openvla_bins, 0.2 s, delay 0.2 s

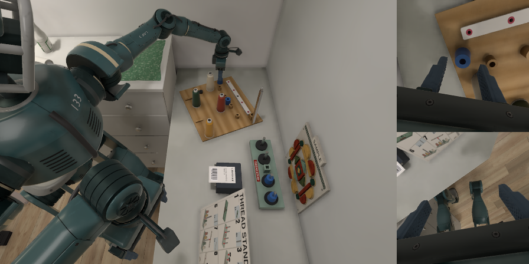R -106 194 460, 4 57 82, -41 76 -51, 110. L 119 -308 1177, 4 57 82, -15 82 -56, 50. Base. Camera 858, -4 -57 -82

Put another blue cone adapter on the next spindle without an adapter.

128 128 128 128 128 128 255 128 134 136 128 128 128 115 128 128 128
